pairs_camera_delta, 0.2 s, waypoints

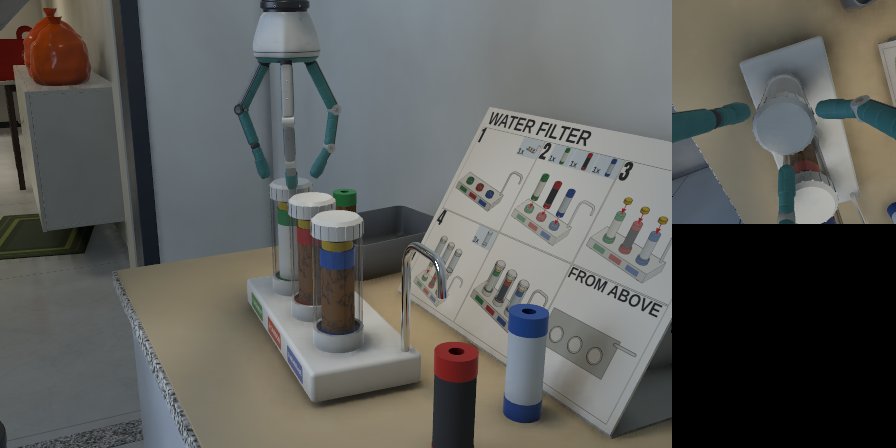R -59 -66 939, 1 96 29, 89 12 -45, 62, tips 0 -38 198, 34 17 199, -31 21 199. Base. Camera 409, -1 -96 -29

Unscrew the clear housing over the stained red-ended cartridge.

position x=+3 y=-24 z=-18 rotation rx=+0.1 ry=+8.1 rz=+2.5 grip=+8 thumb thumb_x=+0 thumb_y=-3 thumb_z=+1 index index_x=+2 index_y=+2 index_z=+0 middle middle_x=-5 middle_y=+2 middle_z=+0 | base forward=+0 left=+0 turn_left=+0.0
